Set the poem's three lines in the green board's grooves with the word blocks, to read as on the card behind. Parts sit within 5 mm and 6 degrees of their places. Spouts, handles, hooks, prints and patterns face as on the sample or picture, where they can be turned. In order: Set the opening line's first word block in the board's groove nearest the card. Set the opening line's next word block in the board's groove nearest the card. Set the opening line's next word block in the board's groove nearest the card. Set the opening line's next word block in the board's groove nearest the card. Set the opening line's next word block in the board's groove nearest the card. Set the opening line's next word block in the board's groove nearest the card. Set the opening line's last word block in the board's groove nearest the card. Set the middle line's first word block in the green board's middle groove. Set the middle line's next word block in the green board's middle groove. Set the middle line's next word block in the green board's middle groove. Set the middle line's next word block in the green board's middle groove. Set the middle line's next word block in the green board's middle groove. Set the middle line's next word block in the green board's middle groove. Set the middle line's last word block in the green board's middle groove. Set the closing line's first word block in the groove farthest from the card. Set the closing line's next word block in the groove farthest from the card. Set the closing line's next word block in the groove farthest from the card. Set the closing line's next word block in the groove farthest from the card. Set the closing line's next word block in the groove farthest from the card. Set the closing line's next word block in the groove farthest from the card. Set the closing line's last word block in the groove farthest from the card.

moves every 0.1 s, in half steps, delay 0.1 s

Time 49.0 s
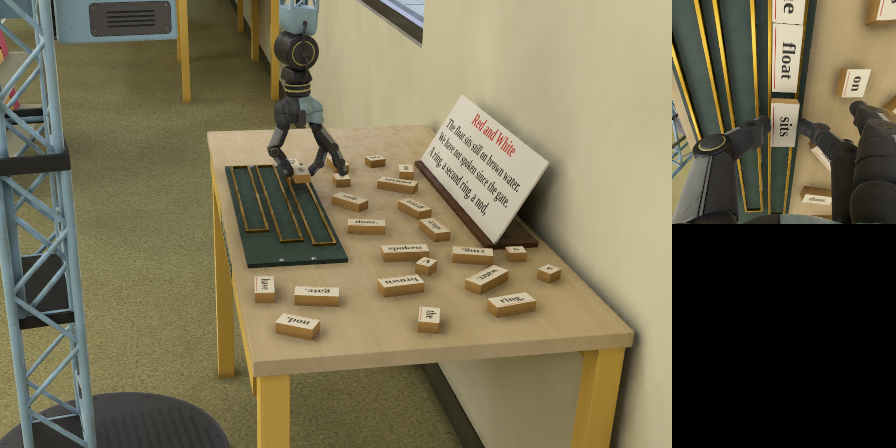C522 R479670757504600501598496519031t500472675i530595677m500526678r470595676e476485754

R499522503
R498522505
R498518505
R499514503
R500512500
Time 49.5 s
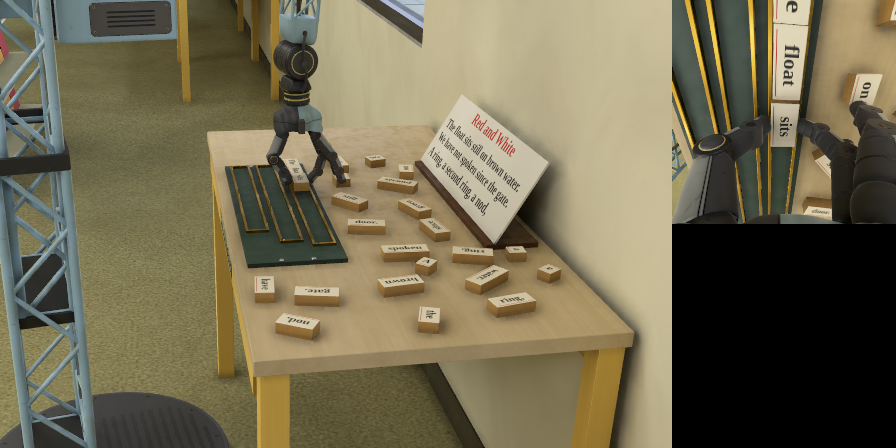C522 R479675758504600502598496519031t500472675i530595677m500526678r470595676e478490755

R500510500
R500508500
R500506500
R500502500
hold
hold
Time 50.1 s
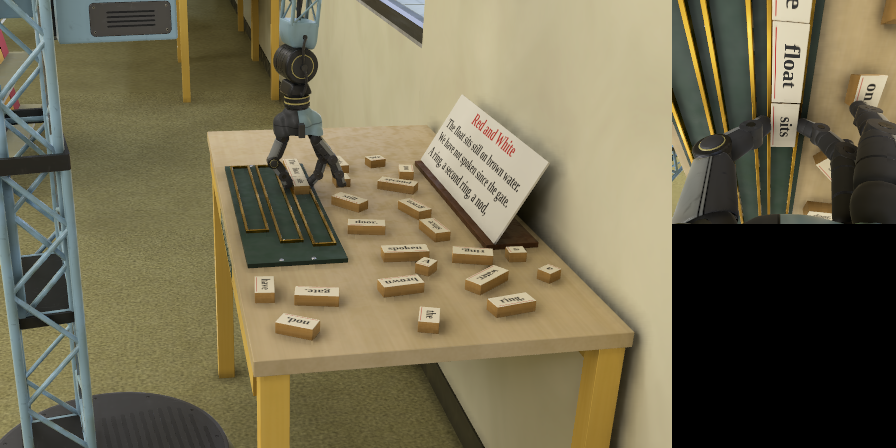C522 R479676759504600502598495519033t500471676i530595677m500527678r470595676e478491755

Rt500504499m500493498
Rt500501500m500499500
Rt500499500m500501500
hold
Rt500499500m500501500
Rt500499500
Rt500497500m500502500
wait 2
Rt500500499
R500496500t500501500
R500490500t500501500
R500482500i500505497r500505497
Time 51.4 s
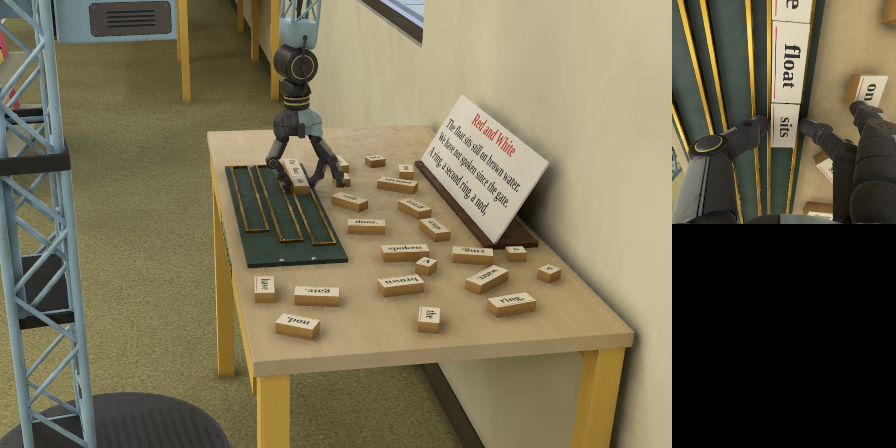C522 R479676759504600502598496519039t500468675i530595677m500530678r470595676e478491755

R501474497i500517491r500517491
R508468494500494500500t500499500i500517491r500520488
R522466486500486500500i500516490r500516490
R541472471500472500500i500512491r500513491
R565478456500456500500i500511491r500509494
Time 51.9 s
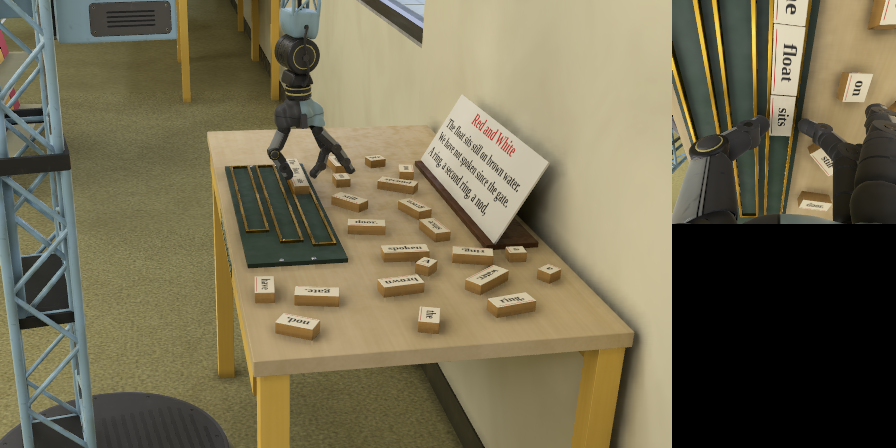C522 R482669757504600502597495525039t500468676i530614666m500530678r470615664e479483750

R583490444498442501500i500508493r500507495
R596502437498436501500r500503497
R590512440500438500500i500503498
R577520450500450500500
R554518464500464500500r500501499
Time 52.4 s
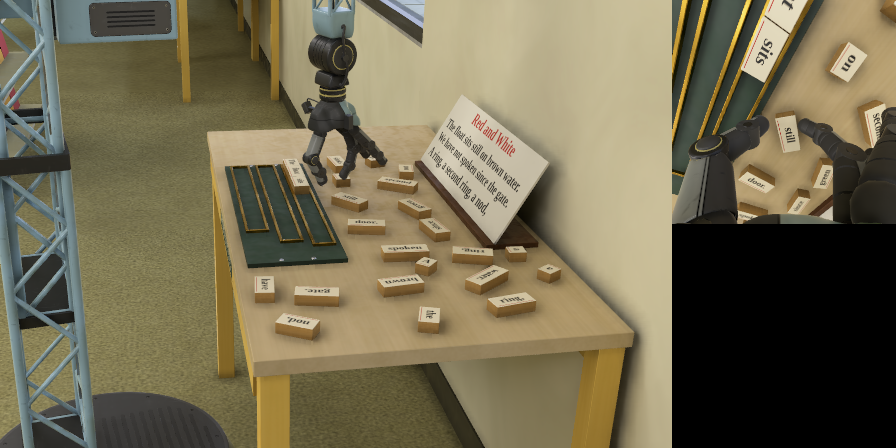C522 R503668743503600503572496569039t500468676i530624657m500530678r470624658e492485732

R530512479499480498500
R513504491499492498500
hold
hold
hold
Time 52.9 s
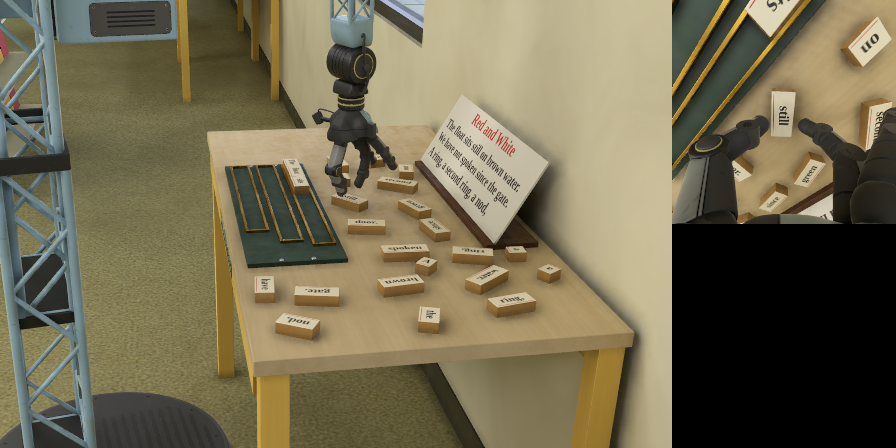C522 R509671739502600503562496578039t500468676i530625657m500530678r470624657e495487728

hold
hold
R498500501
R499500503
hold
hold
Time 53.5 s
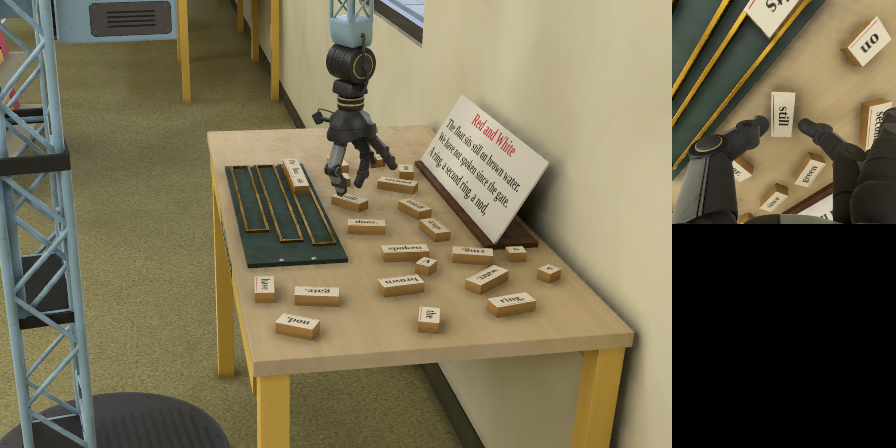C522 R509671739503600503562496578039t500468676i530625657m500530678r470624657e495487729

hold
R499508498t500497501m500504500
R496518497t500496501
R498530496502498499500t500497500
R499534498t500498500
R500528500
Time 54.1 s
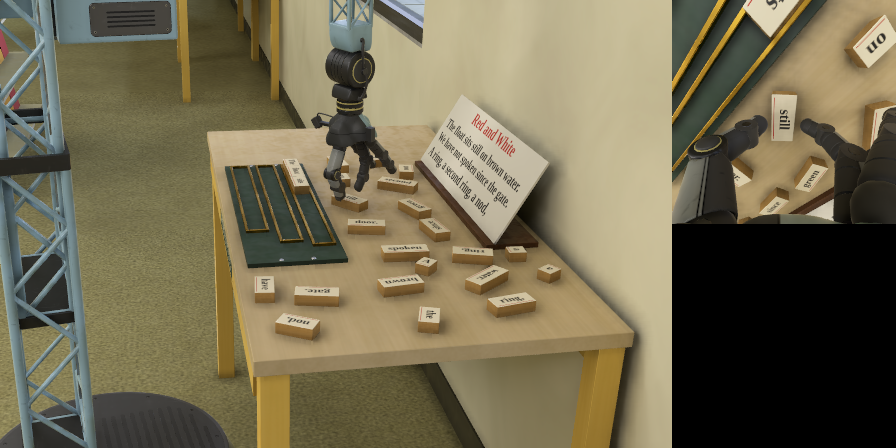C522 R509675739503600504562495579046t500465676i530625657m500533678r470624657e496492729

R499518498
R500508500
hold
R500500500
hold
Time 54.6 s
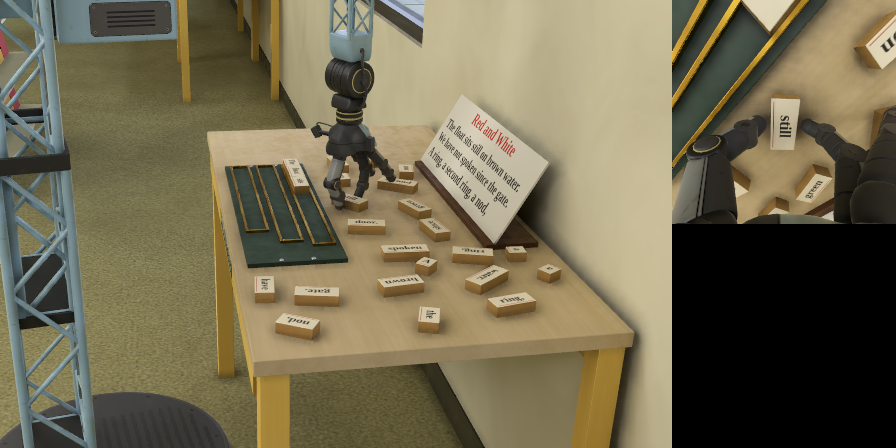C522 R508678739503600504561495579046t500464676i530625657m500534678r470624657e497494730

Rt500502500m500497500
Rt500505500m500494500
Rt500505500
Rt500505500m500494500
Rt500505500m500494500
Rt500505500m500494500
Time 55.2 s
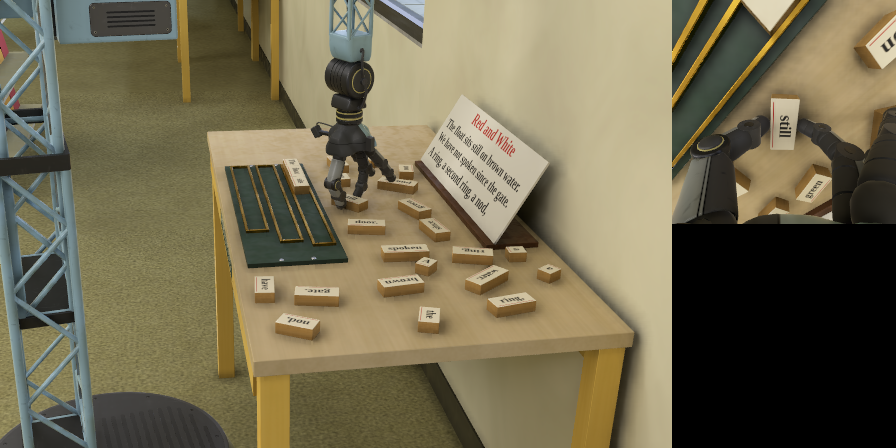C522 R509678738503600504561495579033t500470676i530625657m500526679r470624657e497494730

Rt500502499m500496498
Rt500505498i500497503m500492497r500496503
Rt500508497i500493506m500487495r500493506
Rt500509497i500493506m500487495r500492506
Ri500492506m500486496r500492506
R500494500i500492506r500492506
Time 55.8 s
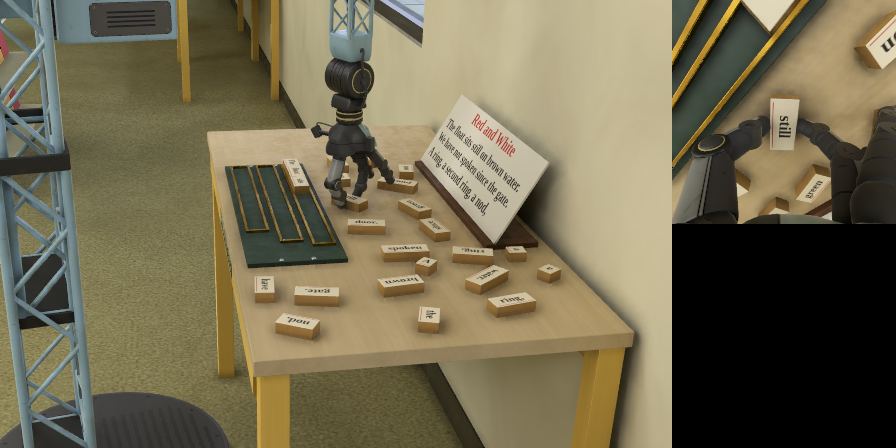C522 R509678738503600504561495579031t500471676i530618663m500525678r470617663e497494730

R500486500501502502500i500492506m500487496r500492505
R496476500501506502500i500492505r500492505
R487468498500512500500i500492505r500492505
R464464501500526500500i500494504r500492505
R444464501498542501500i500493504r500492504
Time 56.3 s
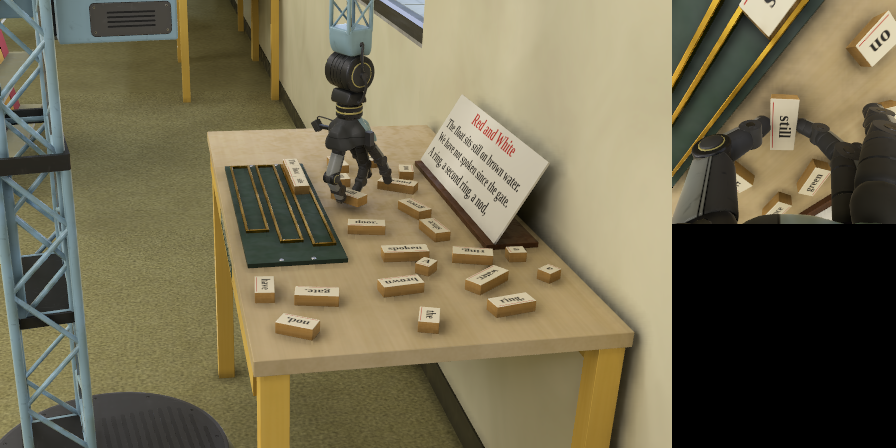C522 R507673738503600504566495575031t500471676i530606671m500525678r470605671e495488730

R423470500498560501500i500495502r500491504
R414480501498570501500
R417492501500566500500i500497501r500496502
R432500500500554500500i500495502
R457502500500536500500
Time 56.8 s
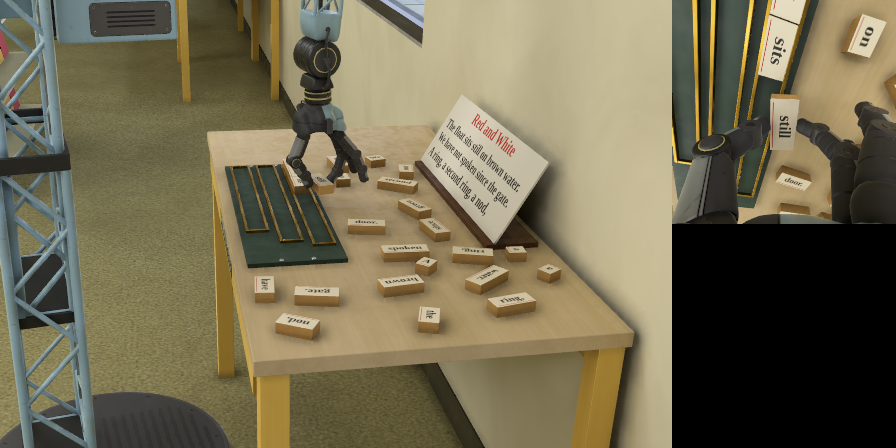C522 R488668739504600502595495531031t500471676i530599674m500525678r470595676e488483738

R478502501499518503500
R491500500499506503500
R497500499
hold
hold
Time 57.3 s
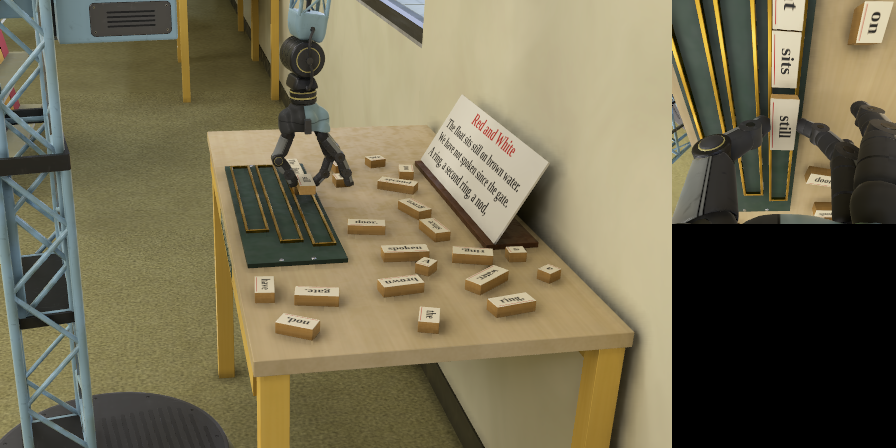C522 R483668739504600501598496518031t500471676i530595676m500525678r470595676e487484739

hold
hold
R502500499
hold
R501500497
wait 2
R499506503
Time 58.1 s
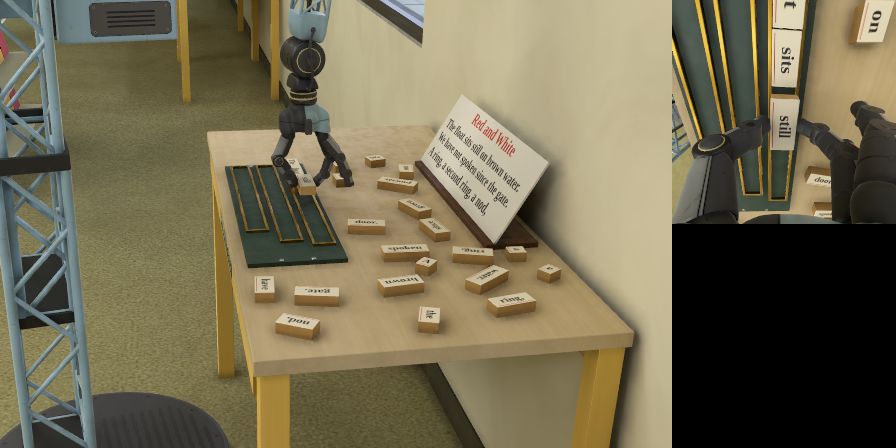C522 R483668738504600501598496518031t500471676i530595676m500525678r470595676e488484739

R498512505
R498520505502500499500
R498522505
R498520505
R499518507
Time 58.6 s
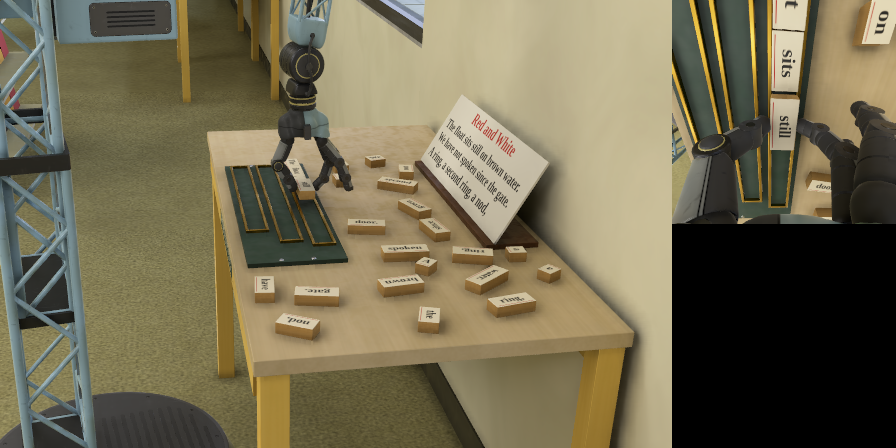C522 R483672740504600502598496518031t500471676i530595676m500525678r470595676e489488740

R500516504
R501512502
R500510500
R498508501
hold
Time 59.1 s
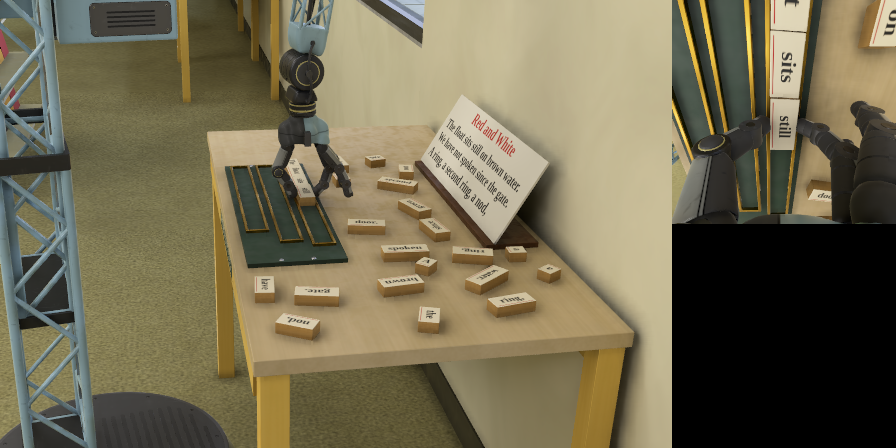C522 R483676740504600502598496518031t500471676i530595676m500525678r470595676e490491740

R500502500
hold
hold
Rt500504499m500493498
Rt500500501m500499500
Rt500499500m500501500
hold
Rt500499500m500501500
Rt500499500m500501500
Rt500498500m500502500
Rt500497500
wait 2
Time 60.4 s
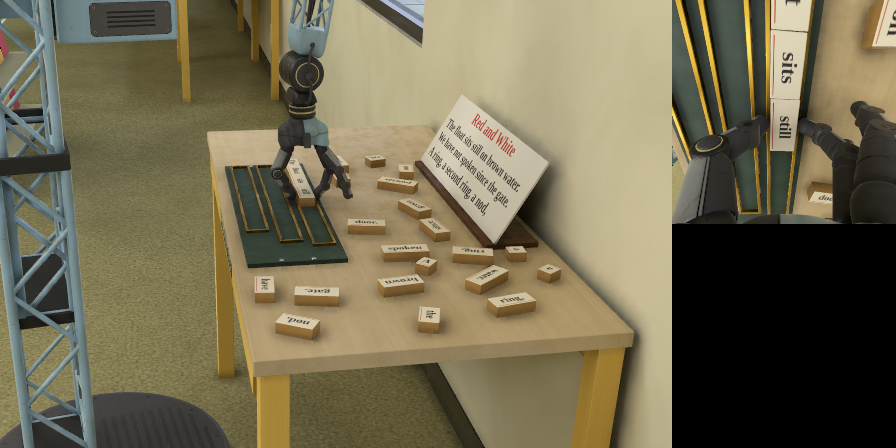C522 R483677741504600502598496518039t500467676i530595676m500529678r470595676e490492741

R499496498
R499490498
R500482500t500501500i500505497m500501500r500505498
R501474502i500515492r500517491
R506466511500498500500i500517490r500520489
R515464524i500520487r500519488
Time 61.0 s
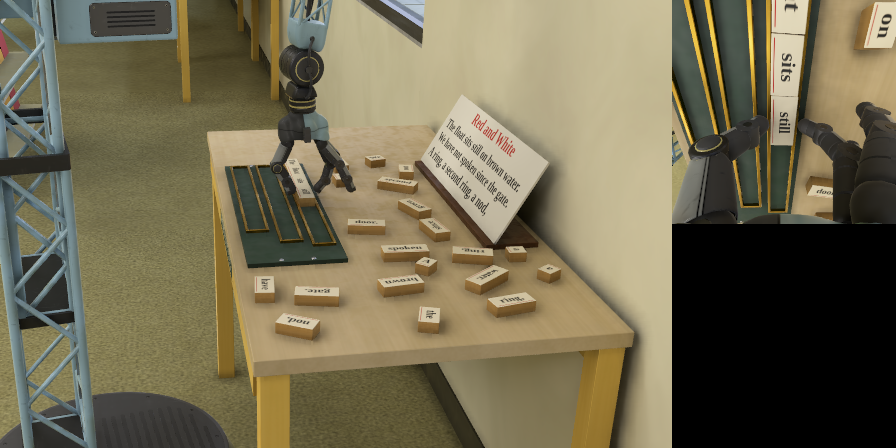C522 R483672741504600502598496518039t500467676i530605671m500530678r470605671e489489740

R529468550498496501500i500515489r500514490
R547476579498494501500i500511492r500509492
R559488602497492499500
R568502614499492498500i500503498r500504496
R565514608499492498500r500503497
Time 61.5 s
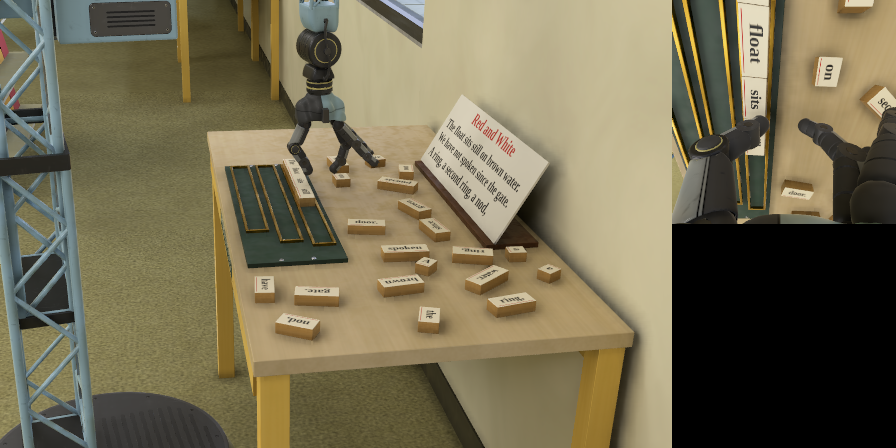C522 R495667761504600501597496524039t500468676i530625657m500530678r470620662e477483751

R554524592500494500500r500503497
R537522564500494500500r500503497
R522514536r500503497
R510504515r500503497
Rr500503497
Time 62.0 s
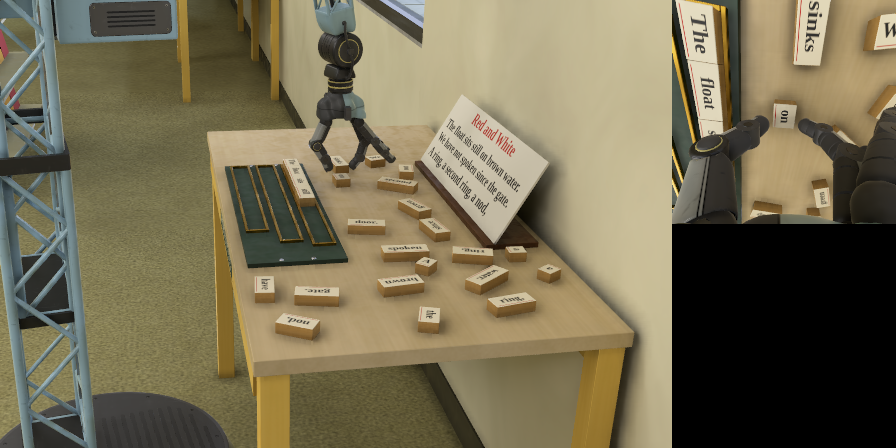C522 R504671776503600500596497528039t500468676i530624658m500530678r470617664e474491759

Rr500504497
R500500500r500505496
hold
R501504497502502499500t500497500m500504500r500505496
R500514496502504499500t500496500r500505496
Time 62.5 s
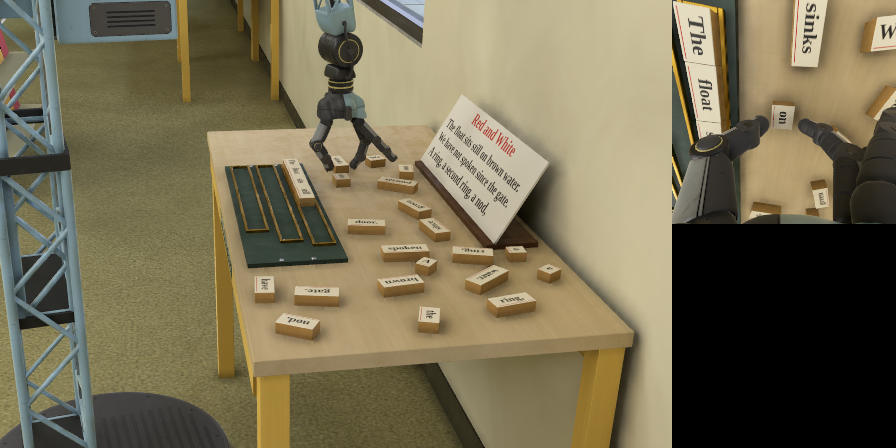C522 R504671777504600501596496528039t500468676i530624658m500530678r470621661e474491759

R500524496499506498500
R499532498499504498500
R500530500
R502524499502502499500
R501514497
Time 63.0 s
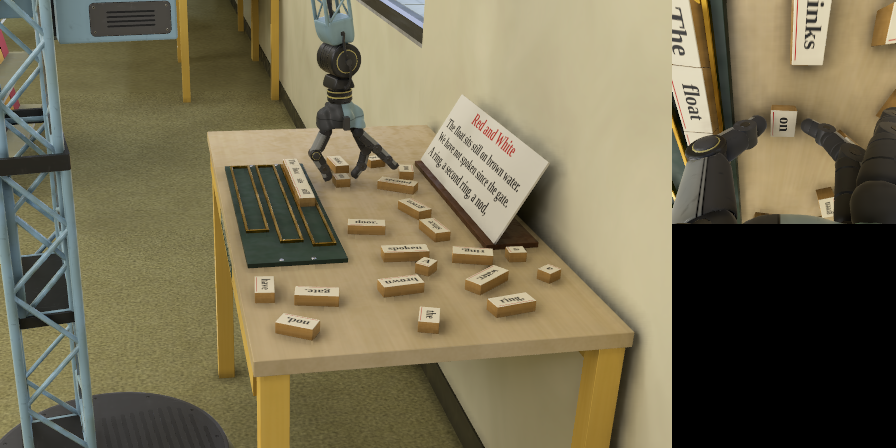C522 R504678776505600501597495524047t500464676i530624658m500534678r470625657e475497760

hold
R498500501
hold
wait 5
Rt500503500m500496500
Rt500505500m500494500
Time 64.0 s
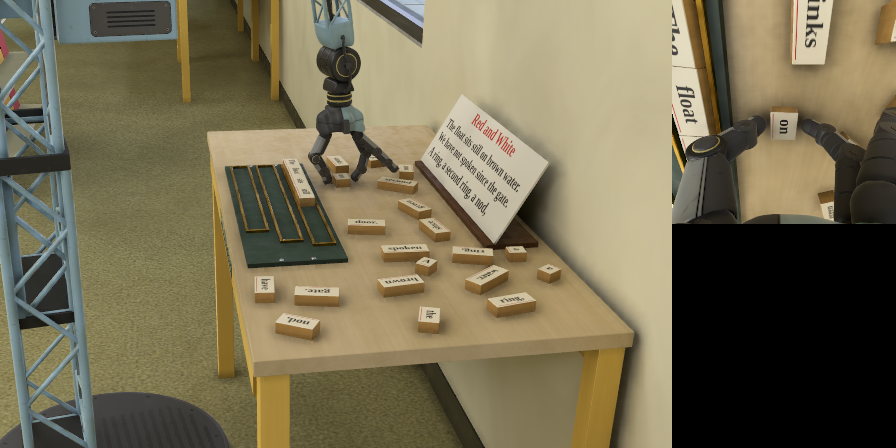C522 R504679776505600501597495524046t500464676i530624658m500533678r470625657e475498760

hold
Rt500505500m500494500
Rt500505500m500494500
Rt500505500m500494500
Rt500501500m500497499
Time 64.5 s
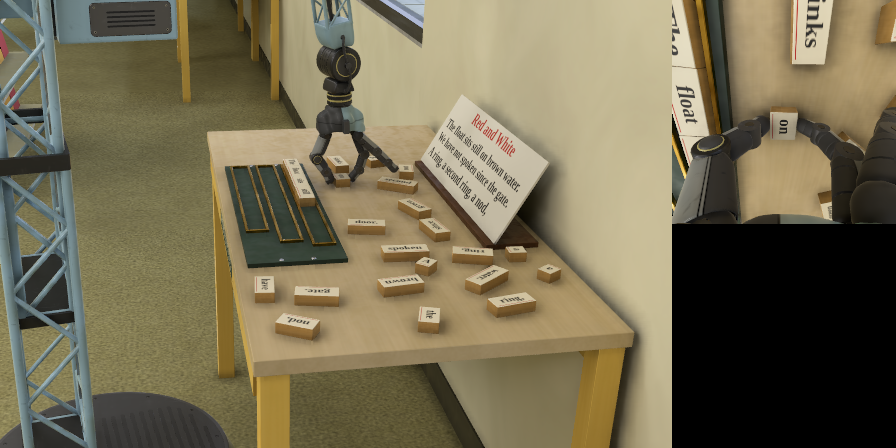C522 R504679776505600501597495524033t500470676i530624658m500526679r470625657e475498760

Rt500504499i500499501m500492497r500496503
Rt500507497i500494505m500487495r500493506
Rt500509497i500491508m500487495r500493506
R500496500t500510497i500491507m500486496r500492506
R500490500i500492506m500487496r500492506
R498480496i500494504r500492506
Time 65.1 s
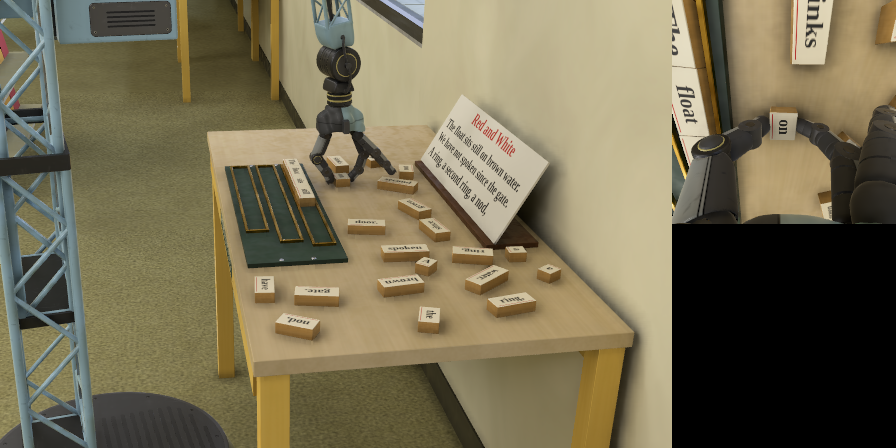C522 R504678776505600501597495524031t500470676i530615665m500525678r470617664e475497760

R495472491r500492505
R491468475r500492505
R484468454i500502498r500492505
R476472426499502503500r500492504
R464478403499504503500
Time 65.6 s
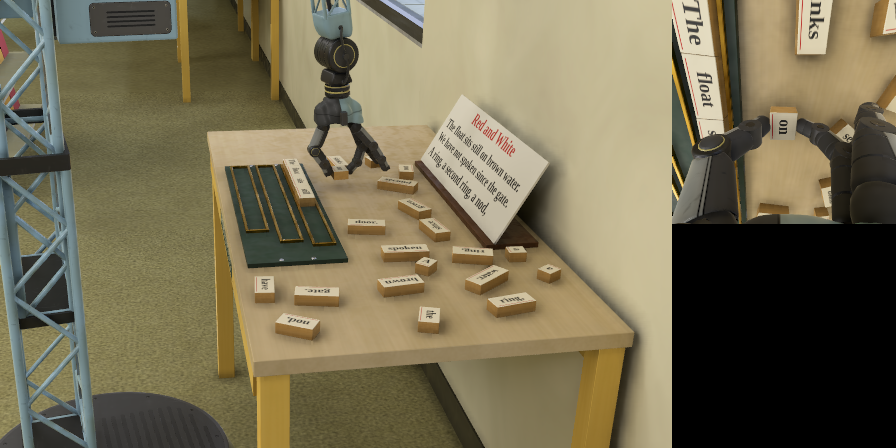C522 R502671769505600501597495524031t500471676i530603673m500525678r470603673e477488754

R461484389
R459490381500504500500r500496502
R459492381
R459498381499504503500
R464500395
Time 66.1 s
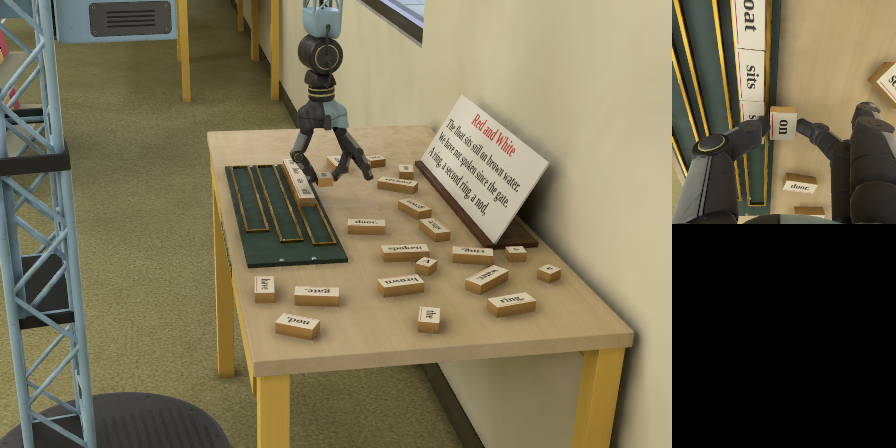C522 R492668741505600501598495521031t500471676i530602674m500525678r470596676e489483736

R472502413
R480502438498502501500
R488502465
R494500485
R498500496500500500500
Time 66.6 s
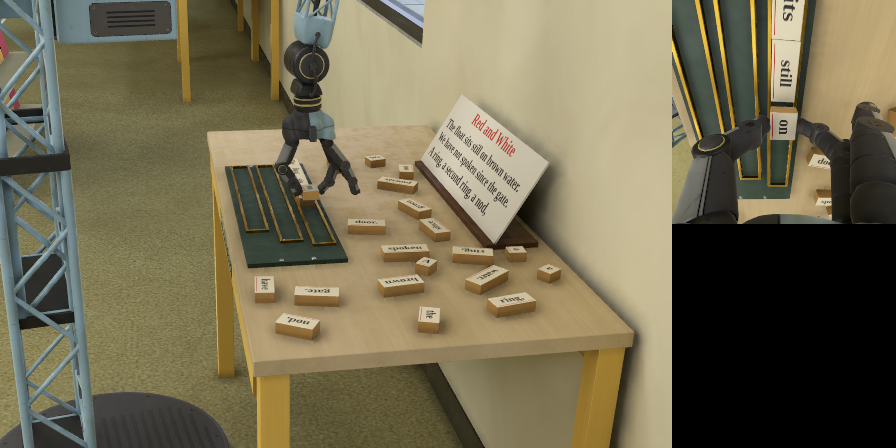C522 R486668724504600501598496519031t500471676i530602674m500525678r470595676e495484726

hold
hold
hold
R501506502501502502500
R503514501503502501500
